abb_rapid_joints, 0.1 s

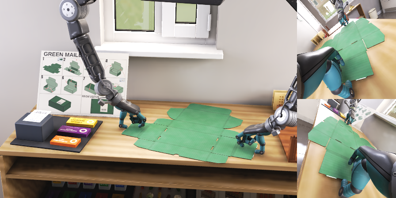R joints -4 55 -98 73 -135 -35 150, -23 -291 1, 4 13 -99, 32 94 13, 30, tips 16 16 107, 16 78 108, 6 44 74, -10 40 66. L joints 0 51 -97 80 -135 -21 145, 8 212 1, 3 -13 -99, -19 97 -14, 30, tips 16 -15 107, 16 -78 107, 6 -44 74, -10 -40 66. Torso joints 695. Base. Camera -1631 -410 867, 88 30 -38, 32 -95 1
T_ROB_R: MoveAbsJ [-4.1,54.8,-98.1,72.9,-134.8,-34.9,149.7], vmax, fine, tool0;
T_ROB_R: g_MoveTo 30.2;
T_ROB_R: Set_thumb [15.8,15.5,107.2];
T_ROB_R: Set_index [16.3,77.5,107.8];
T_ROB_R: Set_middle [5.9,44.0,73.8];
T_ROB_R: Set_ring [-10.1,40.3,65.8];
T_ROB_L: MoveAbsJ [0.4,51.3,-97.3,80.0,-135.4,-21.5,144.9], vmax, fine, tool0;
T_ROB_L: g_MoveTo 30.4;
T_ROB_L: Set_thumb [15.8,-15.4,107.2];
T_ROB_L: Set_index [16.1,-77.7,107.3];
T_ROB_L: Set_middle [5.9,-44.0,74.4];
T_ROB_L: Set_ring [-9.8,-40.3,66.4];
Set_torso [694.6];
Set_base [0.0,0.0,0.0];

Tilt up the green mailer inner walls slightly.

T_ROB_R: MoveAbsJ [-4.3,54.0,-97.8,73.1,-134.3,-34.5,148.9], vmax, fine, tool0;
T_ROB_R: g_MoveTo 30.4;
T_ROB_R: Set_thumb [17.0,15.1,107.5];
T_ROB_R: Set_index [15.8,77.5,107.8];
T_ROB_R: Set_middle [5.9,44.0,73.2];
T_ROB_R: Set_ring [-10.1,40.3,65.9];
T_ROB_L: MoveAbsJ [0.1,50.7,-96.9,80.1,-135.0,-21.1,144.2], vmax, fine, tool0;
T_ROB_L: g_MoveTo 30.3;
T_ROB_L: Set_thumb [16.2,-15.0,107.5];
T_ROB_L: Set_middle [5.9,-43.9,73.7];
T_ROB_L: Set_ring [-9.7,-40.6,65.9];
Set_base [0.1,-0.1,0.0];
